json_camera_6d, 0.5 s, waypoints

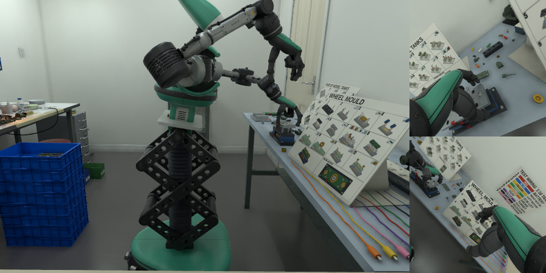R 255 -195 883, -1 96 26, 96 -6 27, 68, tips 15 5 124, 23 88 125, 6 88 125, -10 40 66, -21 39 59. L 390 -59 1264, 3 98 19, -100 3 -1, 72, tips 15 -3 124, 24 -90 125, 6 -91 125, -10 -40 66, -22 -40 59. Base. Camera 1164, 2 -97 -26
{"right": {"position": [0.255, -0.195, 0.883], "rotation": [-0.277, -0.256, 0.926, 0.961, -0.063, 0.270], "gripper": 0.068, "thumb": [0.015, 0.005, 0.124], "index": [0.023, 0.088, 0.125], "middle": [0.006, 0.088, 0.125], "ring": [-0.010, 0.040, 0.066], "little": [-0.021, 0.039, 0.059]}, "left": {"position": [0.390, -0.059, 1.264], "rotation": [0.012, 0.188, -0.982, -0.999, 0.031, -0.007], "gripper": 0.072, "thumb": [0.015, -0.003, 0.124], "index": [0.024, -0.090, 0.125], "middle": [0.006, -0.091, 0.125], "ring": [-0.010, -0.040, 0.066], "little": [-0.022, -0.040, 0.059]}, "base": [0.000, 0.000, 0.000]}

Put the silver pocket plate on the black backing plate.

{"right": {"position": [0.255, -0.194, 0.883], "rotation": [-0.277, -0.256, 0.926, 0.961, -0.063, 0.270], "gripper": 0.068, "thumb": [0.015, 0.005, 0.124], "index": [0.023, 0.088, 0.125], "middle": [0.006, 0.088, 0.125], "ring": [-0.010, 0.040, 0.066], "little": [-0.021, 0.039, 0.059]}, "left": {"position": [0.390, -0.059, 1.264], "rotation": [0.012, 0.188, -0.982, -0.999, 0.031, -0.006], "gripper": 0.051, "thumb": [0.015, -0.014, 0.124], "index": [0.024, -0.080, 0.125], "middle": [0.006, -0.080, 0.125], "ring": [-0.010, -0.040, 0.066], "little": [-0.021, -0.040, 0.059]}, "base": [0.000, 0.000, 0.000]}
